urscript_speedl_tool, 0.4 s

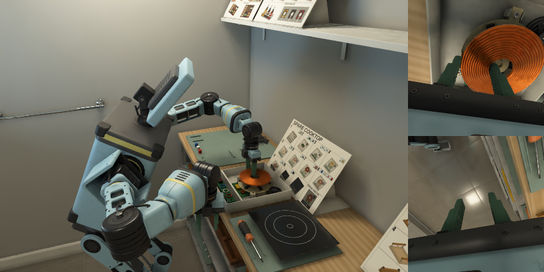R -17 704 807, -1 100 1, 100 1 2, 44. L 195 773 1276, 0 100 0, 28 0 -96, 53. Base. Camera 855, -2 42 91, 100 4 0

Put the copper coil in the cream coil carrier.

speedl(in_tool([0.000, 0.000, 0.000, 0.00, 0.00, 0.00]), a=5) # right
rq_move(153) # right
speedl(in_tool([-0.001, 0.001, 0.024, -0.01, 0.01, 0.00]), a=5) # left
rq_move(158) # left
set_base([0.000, 0.000, 0.000])
